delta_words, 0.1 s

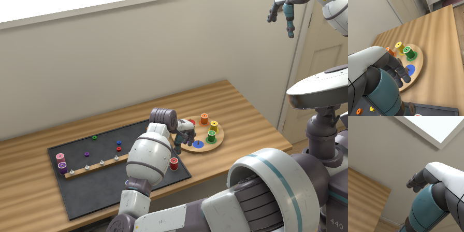R 439 741 1453, 0 100 0, -37 0 93, 119, tips 21 -14 152, 30 130 154, 6 130 155. L 49 1168 1192, -1 100 0, -56 0 -83, 45, tips 21 -25 153, 34 -91 154, 9 -91 154. Camera 1272, 0 64 77, 100 -1 0

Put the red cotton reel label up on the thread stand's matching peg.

R right 0 tipaway 0t500500500 L left 32 down 11 near 30 tipaway 0 open 1t500500500i500500500m500500500
